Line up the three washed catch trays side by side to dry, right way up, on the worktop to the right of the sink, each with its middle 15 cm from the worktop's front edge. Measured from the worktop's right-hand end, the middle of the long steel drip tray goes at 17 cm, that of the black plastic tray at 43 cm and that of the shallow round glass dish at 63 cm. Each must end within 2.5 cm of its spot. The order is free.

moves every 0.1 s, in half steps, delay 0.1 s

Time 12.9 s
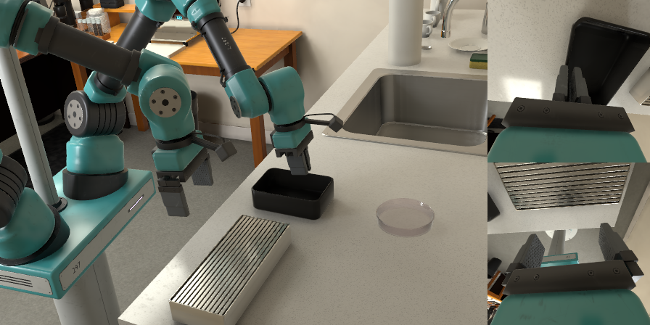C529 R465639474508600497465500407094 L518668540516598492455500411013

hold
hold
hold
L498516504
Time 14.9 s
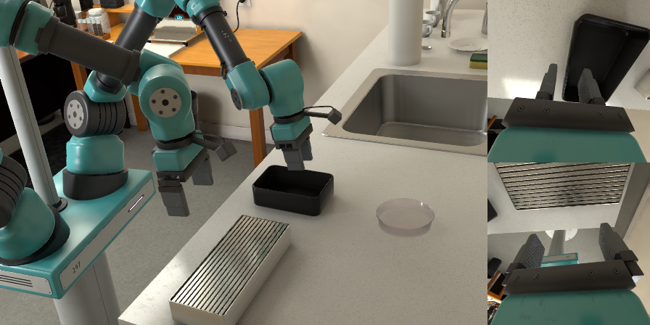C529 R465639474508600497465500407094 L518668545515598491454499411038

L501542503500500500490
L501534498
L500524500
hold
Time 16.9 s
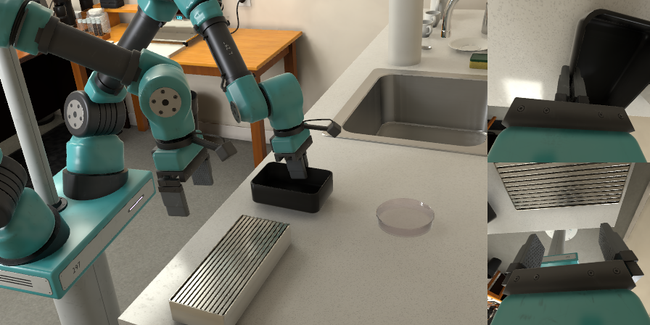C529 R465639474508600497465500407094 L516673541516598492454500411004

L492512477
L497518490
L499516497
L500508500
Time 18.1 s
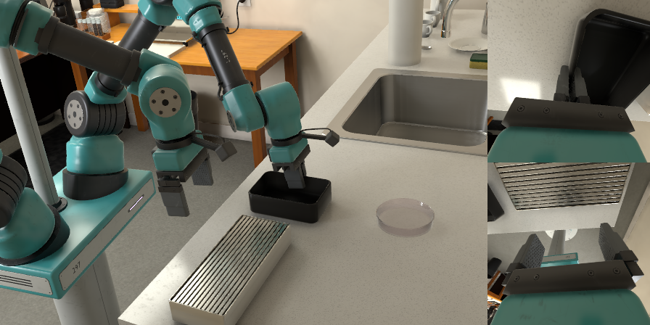C529 R465639474508600497465500407094 L515676538516598492455499411011

hold
hold
hold
hold
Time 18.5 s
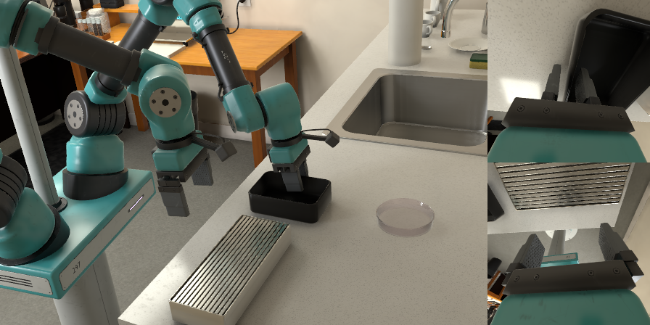C529 R465639474508600497465500407094 L515676538516598492455499411028

L495470502500500500512
L495440502
L521426491499492497500
L554434474499484497500
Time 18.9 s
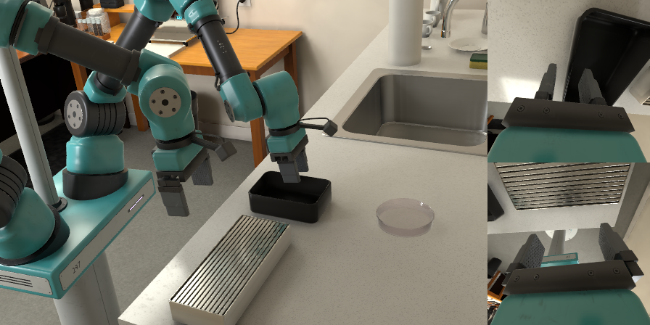C529 R465639474508600497465500407094 L517666538517598492457500410040

L579458459499478497500
L595484452500476496500
L602502451499474493500
L602504451499472493500
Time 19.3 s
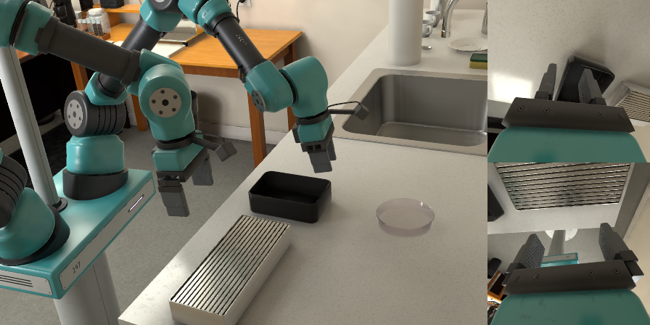C529 R465639474508600497465500407094 L536660528521598494474500403040

L600506450498474495500
L592506453498478495500
L575506464498484495500
L554504474500490496500
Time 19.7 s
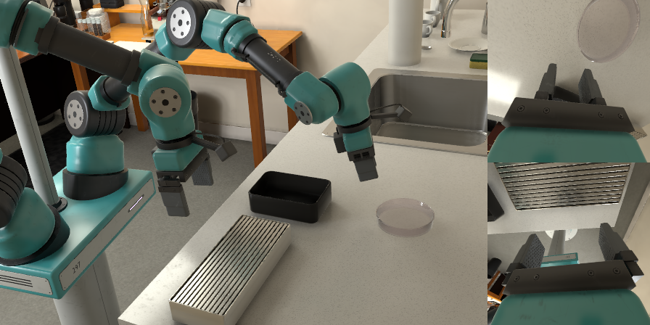C529 R465639474508600497465500407094 L555661518525597497490499400040

L529502486
L509502495501498498500
hold
hold
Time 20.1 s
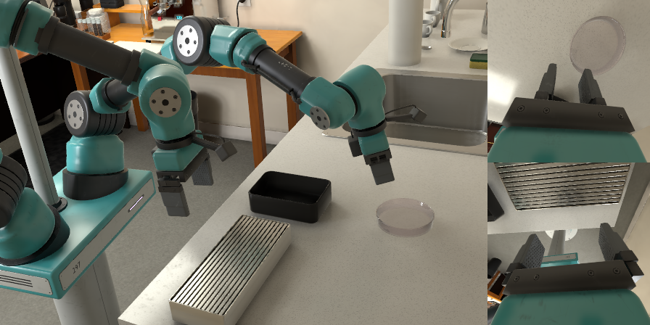C529 R465639474508600497465500406094 L559662516526597498493500400040

L520514498
L538530496
L541546495
L536550495
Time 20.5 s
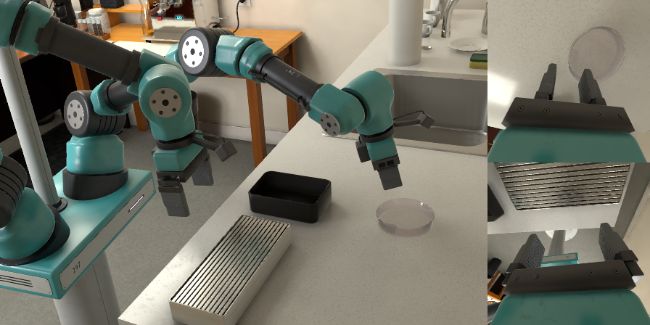C529 R465639474508600497465500407094 L565667516526597498493500400040

L528552496
L516546498500500500486
L509536499
L506528500
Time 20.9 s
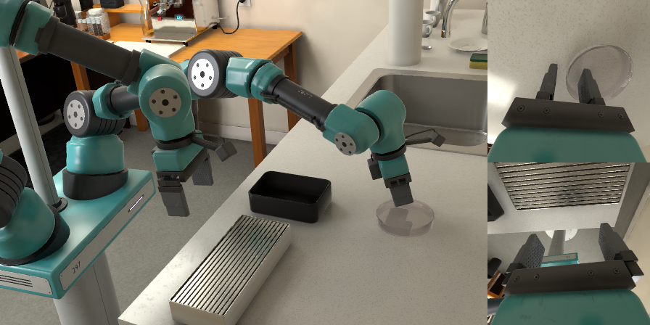C529 R465639474508600497465500407094 L569676515526597498493500400033

hold
L501504498
hold
hold
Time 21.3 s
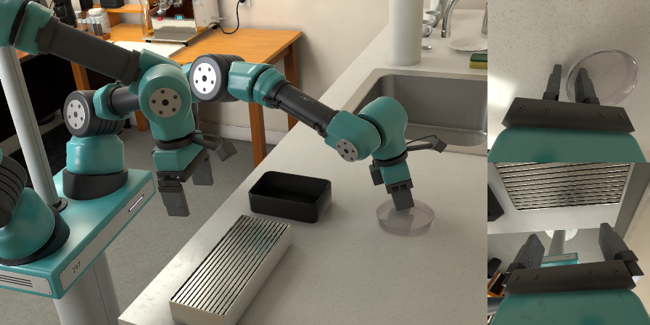C529 R465639474508600497465500407094 L570679515526597498493500400026

hold
hold
L500500500500500500474
hold
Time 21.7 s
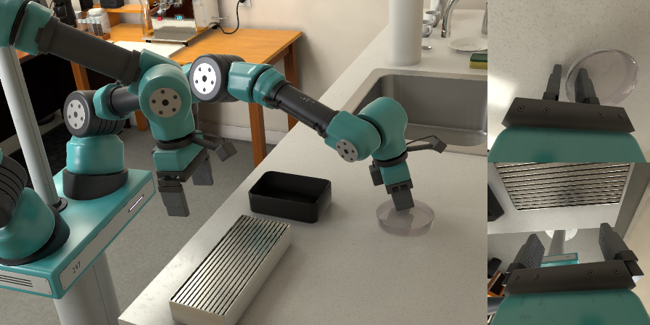C529 R465639474508600497465500407094 L570679515526597498493500400021

hold
hold
hold
L499502502500500500500
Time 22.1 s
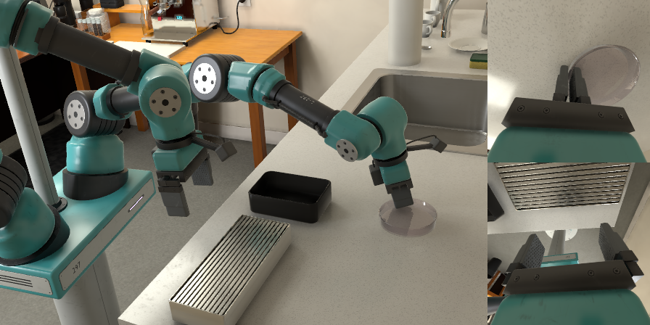C529 R465639474508600497465500407094 L570679515526597497493499400008

L497490501
L497468501
L493454501
L487456501
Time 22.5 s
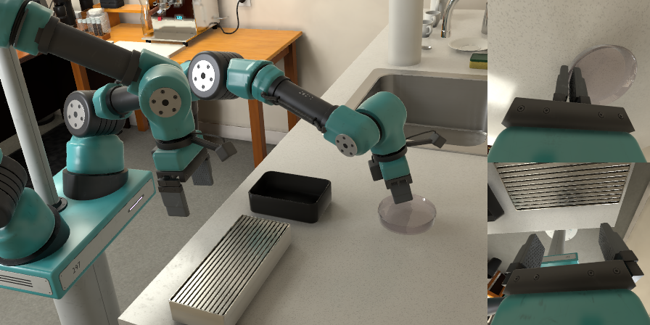C529 R465639474508600497465500407094 L569674515526597498493499400007

L487470501
hold
hold
L500500500
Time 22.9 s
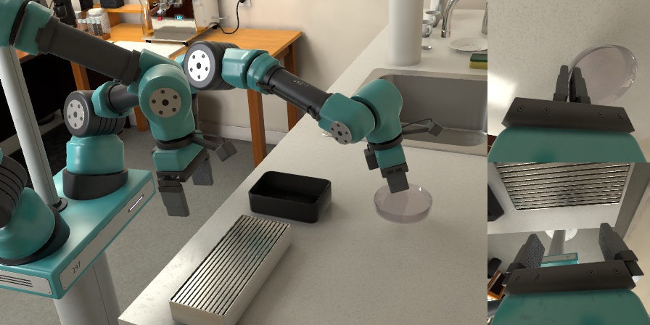C529 R465639474508600497465500407094 L567669515526597498493500400007

L500498500
L495494513
L483490536
L472482564
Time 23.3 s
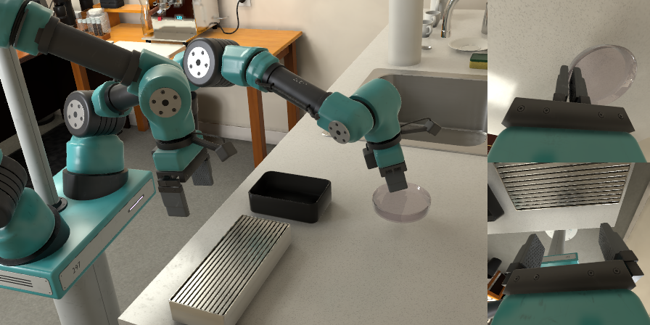C529 R465639474508600497465500407094 L566668519526597498493500400007

L462480584
L456480597
L453484600
L455490600
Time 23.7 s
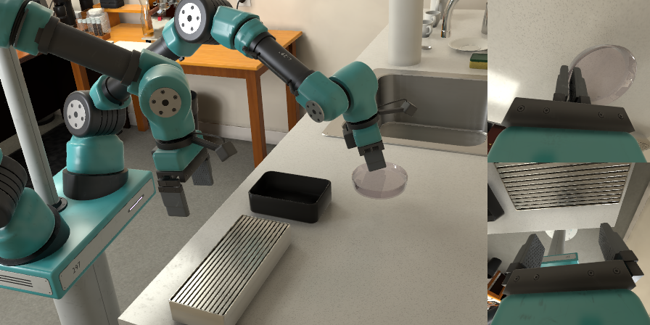C529 R465639474508600497465500406094 L556665539526596497493499400007

L455496600
L453498600
L453500600
L455504598
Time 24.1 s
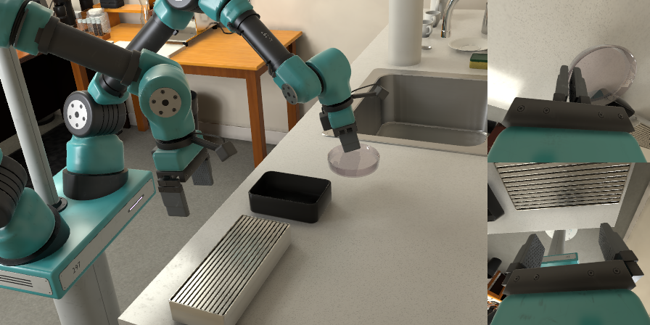C529 R465639474508600497465500407094 L546664561526597497492499400007

L456508597
L460520587
L468536573
L477548551
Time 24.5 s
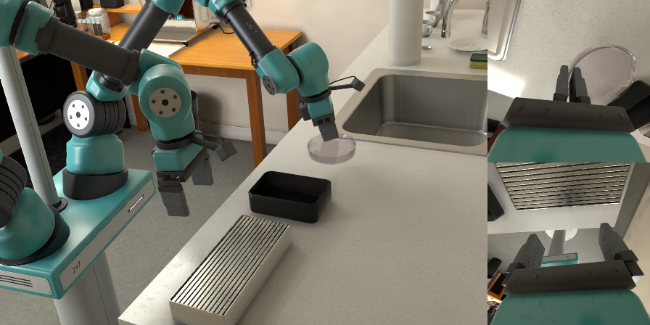C529 R465639474508600497465500407094 L538669580525597497492499400007

L485550531501498498500
L493546517
L496536509500500500500
L498524506
